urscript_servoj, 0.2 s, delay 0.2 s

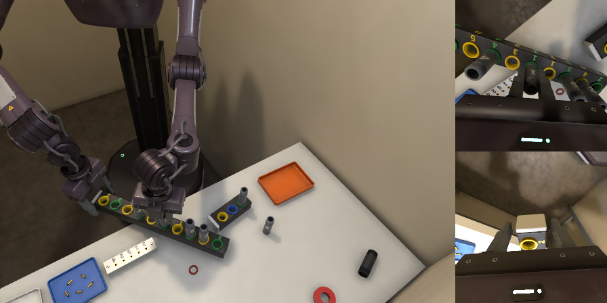R joints 63 14 -81 62 -65 -18 58, 550 -2 30, 9 23 -97, -94 34 0, 66. L joints 40 -2 6 55 -49 -97 38, 624 186 85, 0 0 -100, 12 99 0, 20. Torso joints 816. Camera 1006 301 820, -64 5 -77, -1 100 7
servoj([1.0909, 0.2430, -1.4106, 1.0779, -1.1320, -0.3072, 1.0102]) # right
rq_move(102) # right
servoj([0.7067, -0.0297, 0.1073, 0.9594, -0.8474, -1.7002, 0.6645]) # left
rq_move(208) # left
set_torso([0.816])

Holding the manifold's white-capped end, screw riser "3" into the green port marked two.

servoj([1.0904, 0.2439, -1.4105, 1.0799, -1.1330, -0.3077, 1.0115]) # right
rq_move(125) # right
servoj([0.6995, -0.0194, 0.0838, 0.9420, -0.8348, -1.6670, 0.6652]) # left
rq_move(254) # left
